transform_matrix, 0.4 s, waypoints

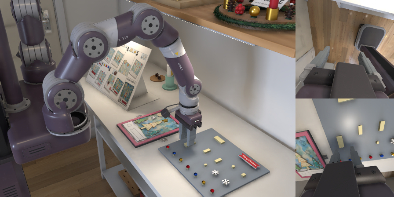R 458 -248 831, 0 1 -100, 0 -100 -1, 36. L 110 448 901, 0 -1 -100, 0 -100 1, 94. Base. Camera -91 -960 1495, 42 77 -48, 87 -49 -3
right matrix: 1.000 -0.002 -0.001 0.458 -0.002 -1.000 0.015 -0.248 -0.001 -0.015 -1.000 0.831; gripper: 0.036
left matrix: 1.000 0.000 0.000 0.110 0.000 -1.000 -0.011 0.448 0.000 0.011 -1.000 0.901; gripper: 0.094
base: 0.000 0.000 0.000

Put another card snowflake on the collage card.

right matrix: 1.000 -0.001 0.006 0.457 -0.001 -1.000 0.007 -0.413 0.006 -0.007 -1.000 0.829
left matrix: 1.000 0.000 0.000 0.110 0.000 -1.000 -0.010 0.447 0.000 0.010 -1.000 0.902
